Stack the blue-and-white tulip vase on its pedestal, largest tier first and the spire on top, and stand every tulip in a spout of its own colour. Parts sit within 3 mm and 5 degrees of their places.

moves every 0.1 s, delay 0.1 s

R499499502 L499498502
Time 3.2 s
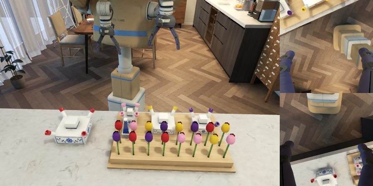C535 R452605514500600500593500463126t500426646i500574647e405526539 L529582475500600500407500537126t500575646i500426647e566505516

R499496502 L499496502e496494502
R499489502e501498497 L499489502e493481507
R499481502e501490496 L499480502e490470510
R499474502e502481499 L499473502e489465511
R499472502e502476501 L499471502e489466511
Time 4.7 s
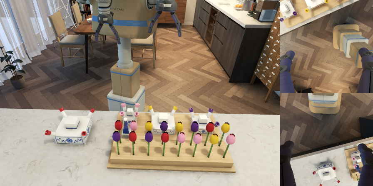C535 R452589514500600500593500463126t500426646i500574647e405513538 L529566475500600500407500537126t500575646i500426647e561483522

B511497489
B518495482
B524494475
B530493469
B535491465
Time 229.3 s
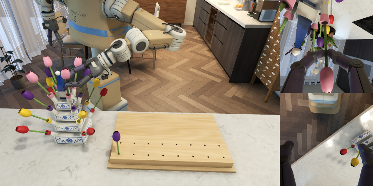C535 R389589487500600500573500432126t500426646i500574647e354513527 L431592400415543470544528415001t500508646i500491647e535566454

L499504503
hold
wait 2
Lt500497498i500505498
Lt500501500i500501500
Lt500502500i500498500
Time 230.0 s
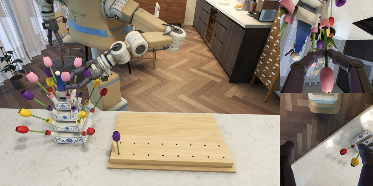C535 R389589487500600500573500432126t500426646i500574647e354513527 L430593401415543470544528415002t500509646i500490647e535566454

Lt500504500i500496500
Lt500511500i500489500
Li500491500
Lt500507500i500494500
Lt500501500
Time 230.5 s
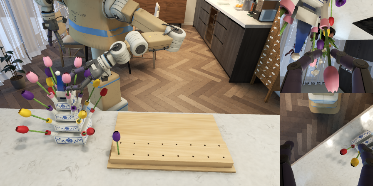C535 R389589487500600500573500432126t500426646i500574647e354513527 L430593401415543470544528415021t500520647i500481647e535566454

hold
hold
L504496504
L511493506
L517493507
L518496506
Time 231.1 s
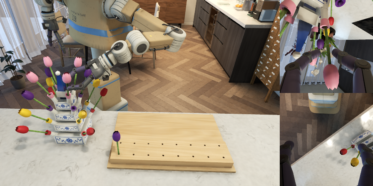C535 R389589487500600500573500432126t500426646i500574647e354513527 L433592401415543469544528415022t500519646i500481647e537568458

L520504502500499500500
L524515497499498499500
L530525494498495497500
L535531493497491496500
L539534494496489495500e506511530
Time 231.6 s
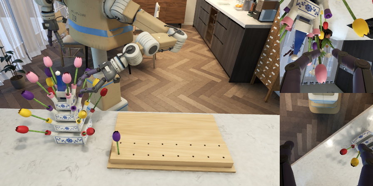C535 R389589487500600500573500432126t500426646i500574647e354513527 L446599400417544465549525417022t500519646i500481647e540573469

L539535494495489495500e505510530
L539535494495489494500
L539535493495490494500
L537535491496491494500
L536535489496492494500
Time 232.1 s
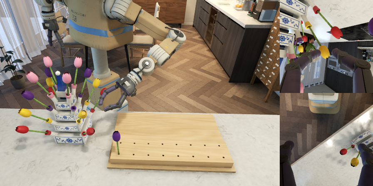C535 R389589487500600500573500432126t500426646i500574647e354513527 L467619395430547447566513426022t500519646i500481647e541578483

L534536485496493494500
L530536481496494494500
L521533476497495495500
L510528474498497496500
L500521476498498497500
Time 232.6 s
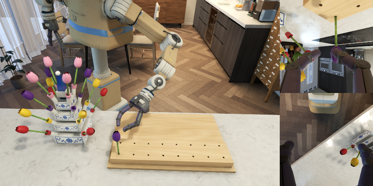C535 R389589487500600500573500432126t500426646i500574647e354513527 L482638384440550437574503432022t500519646i500481647e536584479

L492515480499499498500
L488510485
L489507489
L492505494
hold
